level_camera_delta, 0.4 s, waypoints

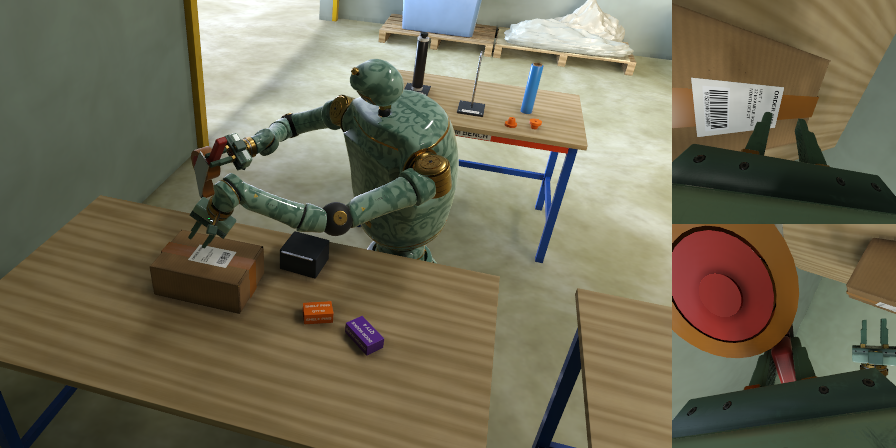R -354 919 1670, -76 1 -65, 54 56 -62, 22. L -337 992 1343, -49 86 13, -83 -51 22, 34. Base. Camera 1149, 3 57 82, 100 -5 0

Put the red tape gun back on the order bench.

R501499499501500501479 L600440472500500500532 B500500500
